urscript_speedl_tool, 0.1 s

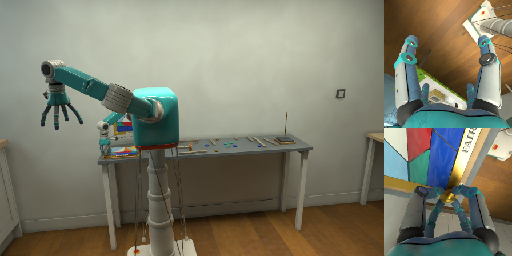R -661 700 1916, 0 100 1, -38 1 -93, 23, tips 0 -19 122, 18 0 122, 0 17 123, -18 0 122. L -533 253 1066, 0 100 0, -18 0 98, 126, tips 0 73 123, 73 0 123, 0 -73 123, -73 0 123. Base. Camera 738, -1 26 97, 100 2 0

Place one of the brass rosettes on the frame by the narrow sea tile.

speedl(in_tool([0.000, 0.000, 0.014, 0.00, 0.00, 0.00]), a=5) # right
rq_move(239) # right
set_thumb([0.000, 0.000, 0.000]) # right
set_index([0.000, 0.000, 0.000]) # right
set_middle([0.000, 0.000, 0.000]) # right
set_ring([0.000, 0.000, 0.000]) # right
speedl(in_tool([0.000, 0.000, 0.000, 0.00, 0.00, 0.00]), a=5) # left
rq_move(0) # left
set_thumb([0.000, 0.000, 0.000]) # left
set_index([0.000, 0.000, 0.000]) # left
set_middle([0.000, 0.000, 0.000]) # left
set_ring([0.000, 0.000, 0.000]) # left
set_base([0.000, 0.000, 0.00])
